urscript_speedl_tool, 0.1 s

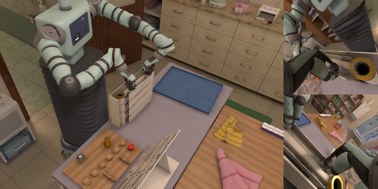R -28 868 959, -1 100 0, 84 1 -54, 15, tips 12 20 104, 12 60 105, 6 37 53. L 72 867 1092, 1 100 1, 94 -1 35, 16, tips 12 -20 104, 13 -60 105, 5 -37 56. Base. Camera 1968, 3 69 72, 100 -4 0

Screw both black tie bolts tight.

speedl(in_tool([-0.002, 0.004, 0.002, -0.02, -0.05, -2.14]), a=5) # right
rq_move(190) # right
set_thumb([0.000, -0.024, 0.000]) # right
set_index([0.000, 0.016, 0.000]) # right
set_middle([0.000, -0.005, 0.037]) # right
speedl(in_tool([0.005, 0.004, 0.006, 0.00, -0.04, -2.04]), a=5) # left
rq_move(193) # left
set_thumb([0.000, 0.000, 0.000]) # left
set_index([0.000, 0.000, 0.000]) # left
set_middle([0.000, 0.000, 0.009]) # left
set_base([0.000, 0.000, 0.00])
